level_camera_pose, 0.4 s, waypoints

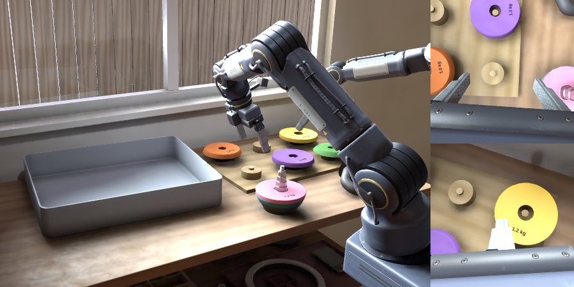R 292 541 1672, -41 87 29, 57 0 82, 0. L 117 498 1404, 33 93 18, 49 0 -87, 108. Base. Camera 629, 1 34 94, 100 -2 0
R573635668459587529557500582000 L529625601533593518549500413108 B500500500

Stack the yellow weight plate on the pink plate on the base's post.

R575637682461586533566500576000
